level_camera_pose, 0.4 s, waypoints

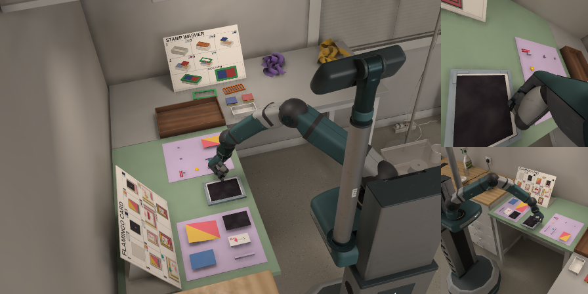R -108 1336 1286, 26 95 -18, -79 32 53, 0, tips 21 44 80, 17 49 125, 6 44 75. Base. Camera 1360, -6 67 74, 100 9 0
R473834572526595482421532553000t500500500i500500500m500500500 B500500500

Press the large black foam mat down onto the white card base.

R473835570527594481422533553000
